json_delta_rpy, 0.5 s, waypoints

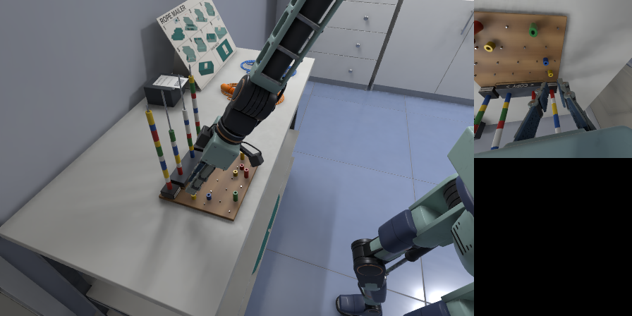R 644 -74 856, 50 4 -87, -5 100 1, 23. Camera 482 362 1379, 9 -71 -70, -99 -11 -1

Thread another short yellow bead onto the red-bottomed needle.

{"arm": {"position": {"x": 10.9, "y": -0.1, "z": -37.4}}}
